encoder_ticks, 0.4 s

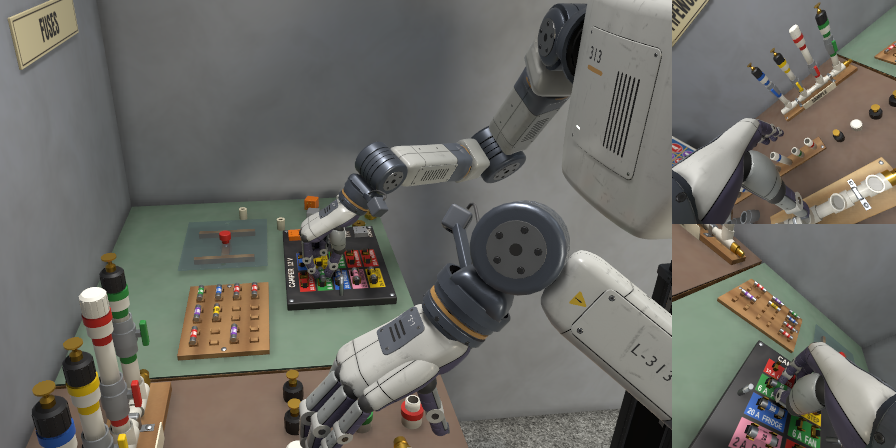R joints 2 39 -21 119 16 -71 38, 471 -255 37, 0 0 -100, 100 -4 0, 0, tips 15 38 124, 16 58 125, 6 45 63, -10 43 56, -22 42 51. L joints 16 53 -11 130 41 -89 37, 471 298 203, 0 1 -100, -100 0 0, 96, tips 15 12 123, 21 -106 124, 4 -106 125, -13 -107 122, -28 -104 102. Torso joints 752. Base. Camera 557 707 629, -10 -88 -46, -99 11 0
2066,2493,1807,3398,2225,1238,2478,0,15,38,124,16,58,125,6,45,63,-10,43,56,-22,42,51,2225,2655,1919,3531,2516,1038,2472,96,15,12,123,21,-106,124,4,-106,125,-13,-107,122,-28,-104,102,752,0,0,2048

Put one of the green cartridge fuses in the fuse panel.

2066,2492,1806,3396,2224,1239,2478,4,15,35,124,16,62,125,6,45,63,-11,42,56,-22,42,51,2225,2655,1919,3531,2516,1038,2472,96,15,12,123,21,-106,124,4,-106,125,-13,-107,122,-28,-104,102,752,0,0,2048
